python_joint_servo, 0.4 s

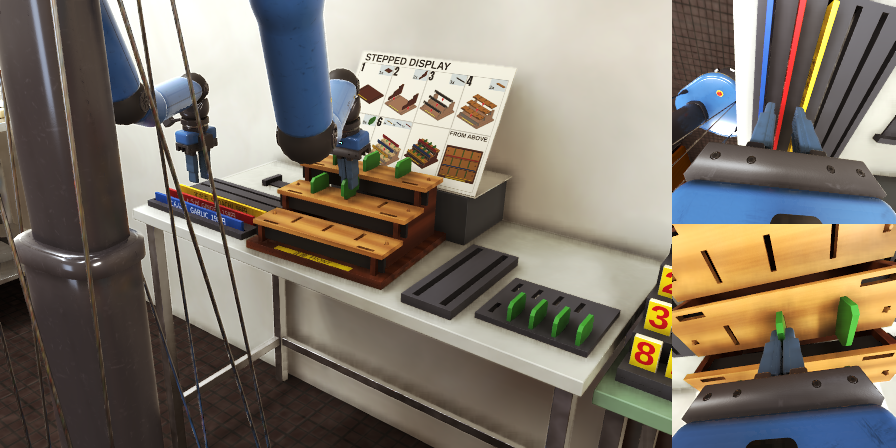R joints -18 18 82 -4 -91 23, 560 -73 153, 17 -2 -98, 10 100 0, 7. L joints 16 21 69 0 -90 -117, 542 351 102, 0 0 -100, 98 -18 0, 27. Torso joints 845. Base. Camera -677 -716 636, 81 44 -39, 48 -88 0
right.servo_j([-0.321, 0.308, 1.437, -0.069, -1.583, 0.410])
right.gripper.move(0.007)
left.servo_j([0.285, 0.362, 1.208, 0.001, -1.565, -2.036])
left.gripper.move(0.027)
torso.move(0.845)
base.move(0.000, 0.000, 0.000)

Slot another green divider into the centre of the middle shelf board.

right.servo_j([-0.319, 0.307, 1.397, -0.069, -1.543, 0.411])
right.gripper.move(0.000)
left.servo_j([0.285, 0.364, 1.204, 0.001, -1.564, -2.036])
